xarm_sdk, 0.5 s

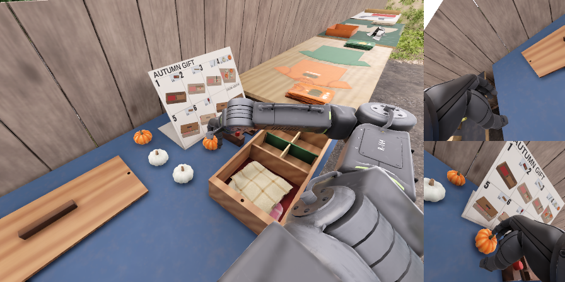R 449 -351 79, 8 -2 -100, 96 -28 9, 51, tips 13 7 105, 18 73 106, 3 70 106, -10 63 101, -23 68 92. L 282 458 192, 0 0 -100, -92 -40 0, 44, tips 13 -11 105, 17 -67 105, 3 -68 105, -11 -68 102, -24 -70 92. Base. Head -40 43. Camera 114 -53 488, 56 -47 -68, -64 -76 0
right.set_servo_cartesian([449.1, -351.3, 79.0, 175.0, 0.0, 73.8])
right.set_gripper_position(542)
right.move_thumb(12.6, 7.5, 105.2)
right.move_index(17.9, 72.7, 106.4)
right.move_middle(3.4, 70.3, 106.0)
right.move_ring(-10.3, 63.4, 100.7)
right.move_little(-23.0, 67.8, 91.9)
left.set_servo_cartesian([282.1, 457.7, 191.8, 180.0, 0.1, -66.7])
left.set_gripper_position(467)
left.move_thumb(12.7, -10.8, 104.5)
left.move_index(17.5, -67.4, 105.4)
left.move_middle(3.0, -68.1, 105.2)
left.move_ring(-10.7, -68.0, 102.0)
left.move_little(-23.6, -69.9, 92.1)
base.move(0.0, 0.0, 0.0)
head.move(-40.2, 42.9)

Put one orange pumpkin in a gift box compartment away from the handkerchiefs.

right.set_servo_cartesian([449.1, -351.2, 78.9, 175.1, 0.0, 73.7])
right.set_gripper_position(850)
right.move_thumb(12.6, -10.0, 103.8)
right.move_index(20.2, 88.8, 104.8)
right.move_middle(5.6, 89.6, 105.4)
right.move_ring(-8.1, 33.6, 56.3)
right.move_little(-17.7, 32.0, 52.5)
left.set_servo_cartesian([282.0, 457.7, 191.9, 180.0, 0.1, -66.7])
left.set_gripper_position(470)
left.move_thumb(12.8, -10.6, 104.5)
left.move_index(17.4, -67.2, 105.4)
left.move_middle(3.0, -67.8, 105.2)
left.move_ring(-10.7, -68.1, 102.0)
left.move_little(-23.5, -69.9, 92.1)
base.move(-0.1, -0.1, 0.0)
